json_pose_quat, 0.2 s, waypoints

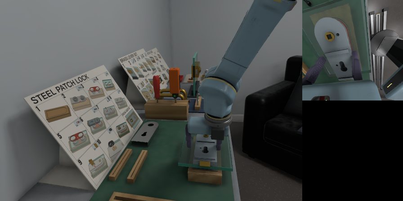R 488 -72 61, 11 -17 -98, -87 -49 -1, 72. Base. Camera 231 416 403, 68 -65 -34, -71 -70 -8
{"arm": {"position": [0.488, -0.072, 0.061], "rotation": [0.047, 0.857, -0.505, 0.092], "gripper": 0.072}, "base": [0.000, 0.000, 0.000]}

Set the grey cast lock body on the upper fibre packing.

{"arm": {"position": [0.487, -0.072, 0.062], "rotation": [0.049, 0.859, -0.501, 0.090]}}
